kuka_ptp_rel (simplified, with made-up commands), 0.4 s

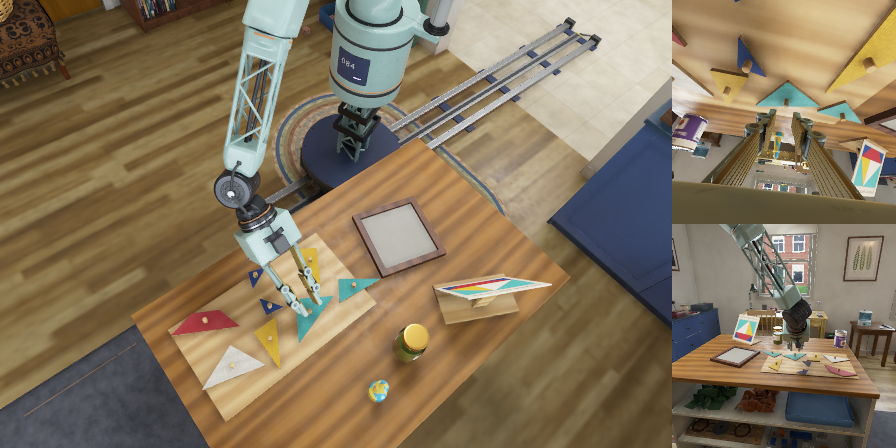R joints -8 60 87 -103 -42 49, 965 349 74, 19 68 -71, -96 27 0, 32. Torso joints 172. Base. Camera 1285 527 1099, -46 -20 -86, -52 85 9

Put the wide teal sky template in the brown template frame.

PTP_REL {A1 -0.45, A2 1.67, A3 -0.47, A4 1.69, A5 0.48, A6 -1.72}
